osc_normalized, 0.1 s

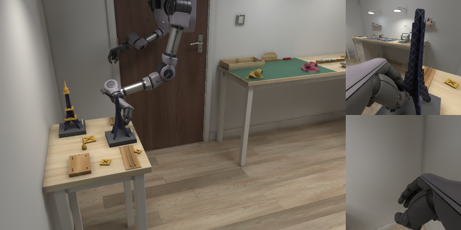R 348 -333 192, 37 53 -77, 82 -58 0, 19, tips 15 30 124, 22 63 126, 5 64 126, -11 40 66, -27 38 59. L 420 450 75, 30 56 -77, 76 -63 -16, 0, tips 15 -41 124, 21 -53 126, 5 -52 125, -12 -43 56, -28 -40 51. Base. Camera 574 1744 700, -28 -87 -41, -95 31 -1

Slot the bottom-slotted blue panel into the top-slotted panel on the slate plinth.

[0.000, 0.000, 0.000, 0.000, 0.000, 0.000, 0.60, 0.000, 0.000, 0.000, 0.000, 0.000, 0.000, 0.000, 0.000, 0.000, 0.000, 0.000, 0.000, 0.000, 0.000, 0.000, -0.001, 0.000, -0.010, -0.005, 0.009, 0.000, 1.00, 0.000, 0.000, 0.000, 0.000, 0.000, 0.000, 0.000, 0.000, 0.000, 0.000, 0.000, 0.000, 0.000, 0.000, 0.000, 0.000, 0.000, 0.000]
